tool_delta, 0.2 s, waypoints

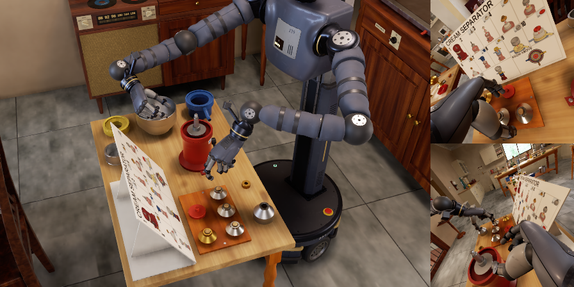R -174 1006 1330, 86 50 -8, -9 0 -100, 25, tips 15 19 124, 15 74 125, 6 44 74, -10 40 66, -21 39 59. L 13 1091 1124, 0 100 0, 82 -1 58, 70, tips 15 -4 125, 24 -89 126, 6 -89 125, -10 -40 66, -22 -39 60. Base. Camera 1228, 0 66 75, 100 0 0

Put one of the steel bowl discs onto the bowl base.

R500500500500500500501t500500500i500500500m500500499r500500500l500500500 L502497534500500500499t500500500i500500500m500499500r500500500l500500500 B500500500
